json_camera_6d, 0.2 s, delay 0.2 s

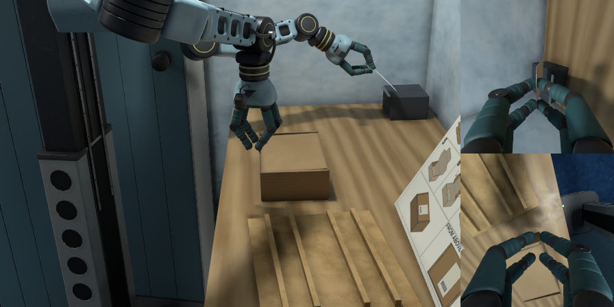R 55 -27 1151, 5 91 40, -93 -11 36, 5, tips 18 -10 131, 19 11 131, -19 10 131, -19 -10 131. L 397 -250 1606, 87 46 19, -50 79 35, 0, tips 19 4 130, 19 -7 131, -19 -7 131, -19 5 130. Base. Camera 610, -5 -91 -40
{"right": {"position": [0.055, -0.027, 1.151], "rotation": [-0.369, 0.394, -0.842, -0.928, -0.106, 0.357], "gripper": 0.005, "thumb": [0.018, -0.010, 0.131], "index": [0.019, 0.011, 0.131], "middle": [-0.019, 0.010, 0.131], "ring": [-0.019, -0.010, 0.131]}, "left": {"position": [0.397, -0.250, 1.606], "rotation": [-0.015, 0.401, -0.916, -0.501, 0.790, 0.354], "gripper": 0.000, "thumb": [0.019, 0.004, 0.130], "index": [0.019, -0.007, 0.131], "middle": [-0.019, -0.007, 0.131], "ring": [-0.019, 0.005, 0.130]}, "base": [0.000, 0.000, 0.000]}

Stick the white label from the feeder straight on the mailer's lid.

{"right": {"position": [0.053, -0.027, 1.150], "rotation": [-0.369, 0.393, -0.842, -0.928, -0.106, 0.357], "gripper": 0.005, "thumb": [0.018, -0.010, 0.131], "index": [0.019, 0.011, 0.131], "middle": [-0.019, 0.010, 0.131], "ring": [-0.019, -0.010, 0.131]}, "left": {"position": [0.395, -0.251, 1.604], "rotation": [-0.016, 0.402, -0.915, -0.500, 0.790, 0.356], "gripper": 0.000, "thumb": [0.019, -0.004, 0.126], "index": [0.019, 0.010, 0.122], "middle": [-0.019, 0.009, 0.123], "ring": [-0.019, -0.007, 0.124]}, "base": [-0.016, -0.061, 0.141]}
